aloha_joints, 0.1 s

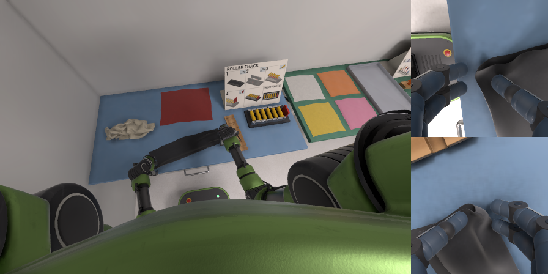R joints -9 -7 86 -15 -42 -156, 470 -180 824, 0 0 -100, -99 12 0, 25, tips 0 -22 146, 12 20 147, -12 20 147. L joints 15 -24 101 22 -40 146, 347 265 824, 0 0 -100, 99 -11 0, 25, tips 0 22 145, 12 -21 147, -12 -20 146. Torso joints 781. Base. Head -9 66. Camera 91 -9 1764, 40 -6 -91, -15 -99 0
[0.263, -0.426, 1.755, 0.377, -0.703, 2.555, 0.20, 0.000, 0.022, 0.145, 0.012, -0.021, 0.147, -0.012, -0.020, 0.146, -0.154, -0.118, 1.508, -0.268, -0.733, -2.725, 0.20, 0.000, -0.022, 0.146, 0.012, 0.020, 0.147, -0.012, 0.020, 0.147, 0.781, 0.000, 0.000, 0.000, -0.149, 1.149]

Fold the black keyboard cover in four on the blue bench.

[0.252, -0.431, 1.774, 0.359, -0.712, 2.583, 0.24, 0.000, 0.025, 0.145, 0.012, -0.024, 0.147, -0.012, -0.023, 0.147, -0.153, -0.127, 1.531, -0.264, -0.745, -2.731, 0.24, 0.000, -0.025, 0.146, 0.012, 0.023, 0.147, -0.012, 0.023, 0.147, 0.781, 0.000, 0.000, 0.000, -0.149, 1.149]
